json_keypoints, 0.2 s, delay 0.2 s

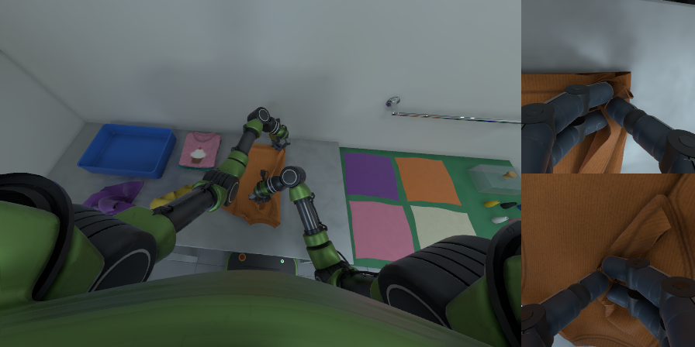R 366 41 33, 0 25 -97, 30 -92 -24, 0, tips 0 -8 145, 12 4 147, -12 5 147. L 662 -52 26, 8 -21 -98, -3 -98 21, 0, tips 0 7 146, 12 -5 147, -12 -7 146. Base. Head 5 62. Camera 98 5 784, 46 4 -88, 9 -100 0
{"right": {"points": [365.9, 10.0, 148.7, 363.3, 49.7, 35.0, 369.3, 31.3, 30.2], "thumb": [0.0, -8.1, 144.8], "index": [11.5, 4.3, 146.9], "middle": [-11.5, 4.7, 147.0]}, "left": {"points": [652.9, -27.3, 143.3, 662.0, -61.9, 28.3, 662.6, -42.3, 24.2], "thumb": [0.0, 7.1, 145.9], "index": [11.5, -5.1, 147.1], "middle": [-11.5, -6.5, 146.1]}, "base": [0.0, 0.0, 0.000], "head": [0.089, 1.083]}

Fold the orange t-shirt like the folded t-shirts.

{"right": {"points": [366.5, 15.5, 148.8, 360.3, 66.9, 38.4, 373.1, 27.2, 27.7], "thumb": [0.0, -22.6, 145.1], "index": [11.5, 21.8, 146.2], "middle": [-11.5, 21.7, 146.3]}, "left": {"points": [653.0, -18.1, 143.6, 661.8, -63.9, 31.0, 663.0, -21.8, 22.2], "thumb": [0.0, 22.8, 145.2], "index": [11.5, -21.4, 146.5], "middle": [-11.5, -22.0, 146.5]}, "base": [0.2, 0.0, 0.000]}
